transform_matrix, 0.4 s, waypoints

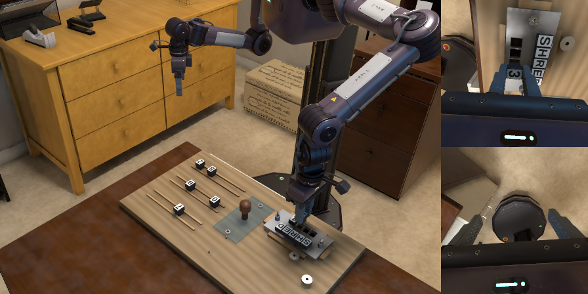R 417 -146 892, 0 0 -100, -34 -94 0, 110. L 291 546 842, 0 0 -100, 90 44 0, 25. Base. Camera 778 1218 1656, -28 -75 -60, -94 35 1
right matrix: 0.940 -0.341 0.001 0.417 -0.341 -0.940 0.000 -0.146 0.001 0.000 -1.000 0.892; gripper: 0.110
left matrix: -0.442 0.897 -0.004 0.291 0.897 0.442 0.001 0.546 0.003 -0.003 -1.000 0.842; gripper: 0.025
base: 0.000 0.000 0.000

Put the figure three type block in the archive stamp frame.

right matrix: 0.945 -0.328 0.000 0.417 -0.328 -0.945 0.000 -0.146 0.000 0.000 -1.000 0.892
left matrix: -0.442 0.897 -0.004 0.291 0.897 0.442 0.001 0.546 0.003 -0.003 -1.000 0.832; gripper: 0.020
base: 0.000 0.001 0.000
